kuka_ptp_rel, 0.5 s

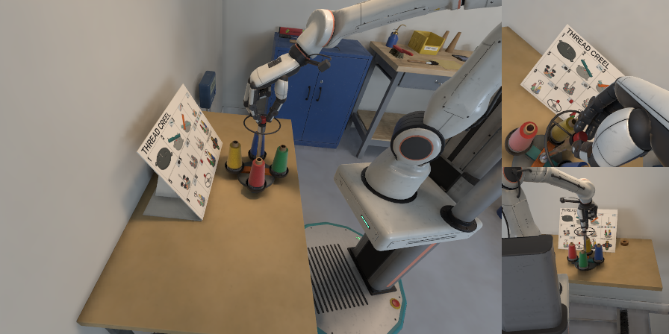R joints 42 -16 132 23 42 -68, 437 -216 264, 0 -1 -100, 99 -13 0, 10, tips 22 50 176, 34 81 177, 9 81 177, -14 61 79, -31 59 72. Torso joints 508. Base. Camera 634 458 666, -18 -72 -66, -98 18 8

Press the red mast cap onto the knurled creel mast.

PTP_REL {A1 0.10, A2 -0.98, A3 -1.32, A4 -2.30, A5 2.33, A6 1.47}
GRIP(0.0)
SET_thumb({thumb_x -0.7, thumb_y -7.0, thumb_z 3.5})
SET_index({index_x 1.5, index_y 3.7, index_z 1.4})
SET_middle({middle_x -0.1, middle_y 3.2, middle_z 1.7})
